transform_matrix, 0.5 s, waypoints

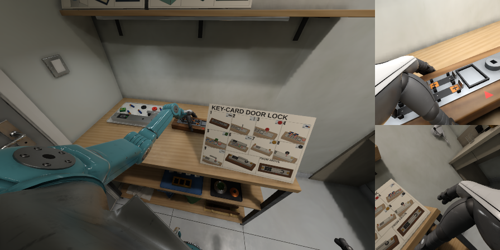R 372 -254 902, 60 79 -9, 79 -61 -1, 96, tips 15 -12 123, 21 106 124, 4 106 125. L 655 377 848, 18 -45 -87, -93 -37 -1, 96, tips 15 18 120, 21 -104 124, 4 -102 126. Base. Head 36 42. Camera 128 49 1394, 60 43 -67, 59 -81 0
right matrix: 0.059 0.795 0.604 0.372 0.066 -0.607 0.792 -0.254 0.996 -0.007 -0.088 0.902; gripper: 0.096; thumb: 0.015 -0.012 0.123; index: 0.021 0.106 0.124; middle: 0.004 0.106 0.125
left matrix: 0.317 -0.930 0.185 0.655 -0.813 -0.367 -0.451 0.377 0.487 -0.007 -0.873 0.848; gripper: 0.096; thumb: 0.015 0.018 0.120; index: 0.021 -0.104 0.124; middle: 0.004 -0.102 0.126
base: 0.000 0.000 0.000
head: 0.626 0.734

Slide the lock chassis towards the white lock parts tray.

right matrix: 0.059 0.795 0.604 0.371 0.065 -0.607 0.792 -0.254 0.996 -0.008 -0.088 0.902
left matrix: 0.321 -0.929 0.182 0.654 -0.812 -0.369 -0.451 0.376 0.487 -0.003 -0.874 0.853; gripper: 0.091; thumb: 0.016 -0.014 0.125; index: 0.020 -0.071 0.128; middle: 0.004 -0.080 0.125
head: 0.623 0.734
